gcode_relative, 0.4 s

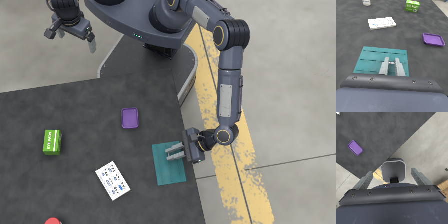R 445 -3 249, 0 0 -100, 0 -100 0, 110. L 570 415 18, 49 -64 -59, -79 -61 0, 17. Camera 995 586 1383, -38 -17 -91, -47 88 3

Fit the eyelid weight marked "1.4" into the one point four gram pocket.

T2 G91 G1 X0.4 Y0.7 Z13.0 A0.0 B0.0 C0.0 S15.4
